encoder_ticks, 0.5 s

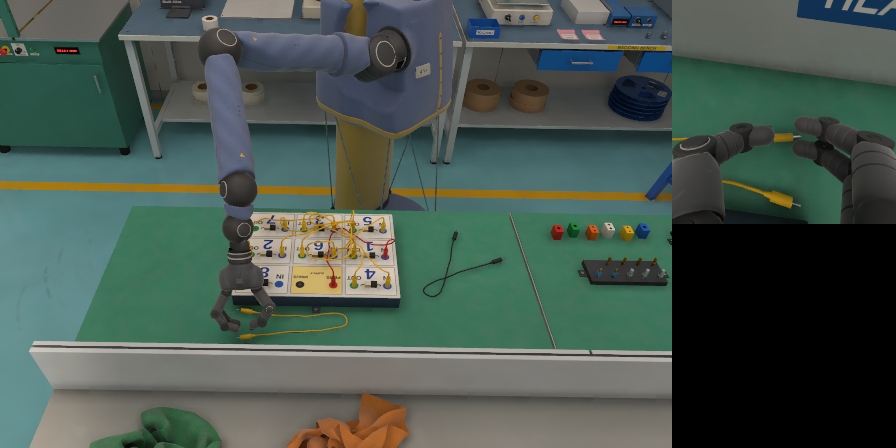R joints 36 114 -67 87 -32 5 -149, 434 -1114 49, 40 -35 -85, -66 -75 0, 21, tips 0 -23 159, 15 21 160, -15 21 160. Torso joints 554. Base. Camera 1166 -1551 1194, -50 53 -68, 71 70 2
2452,3348,1284,3040,1681,2110,350,21,0,-23,159,15,21,160,-15,21,160,554,0,0,2048

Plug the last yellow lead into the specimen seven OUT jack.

2452,3350,1284,3040,1681,2112,350,22,0,-23,159,15,21,160,-15,21,160,554,0,0,2048
